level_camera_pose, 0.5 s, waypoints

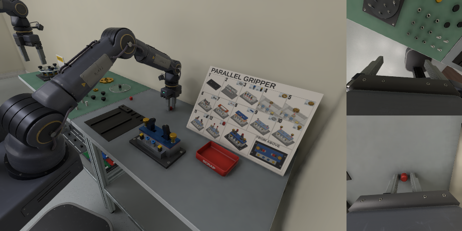R 3 478 843, 0 100 0, 70 0 72, 31. L -689 264 905, 0 100 0, 94 0 -35, 110. Base. Camera 494, 2 53 85, 100 -4 0
R501619461500600500570500572031 L328566476500600500594500465110 B500500500

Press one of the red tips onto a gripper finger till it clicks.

R501619461500600500570500571000
